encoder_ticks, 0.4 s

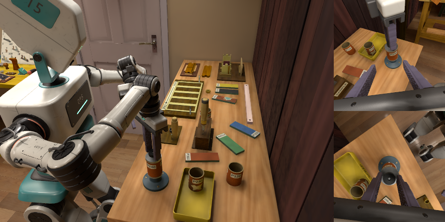R joints 107 33 -87 102 -73 98 -150, 423 -122 147, 0 0 -100, -65 76 0, 41. L joints 67 38 -45 136 -103 80 24, 379 1 186, 33 -67 -67, -90 -44 0, 76. Torso joints 330. Base. Camera 538 -739 705, -8 84 -53, 100 7 -4
3268,2426,1053,3211,1218,3169,345,41,2812,2485,1535,3591,882,2958,2319,76,330,0,0,2048

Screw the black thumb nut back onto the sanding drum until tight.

3268,2426,1052,3211,1218,3168,346,29,2812,2485,1535,3591,882,2958,2319,76,330,0,0,2048
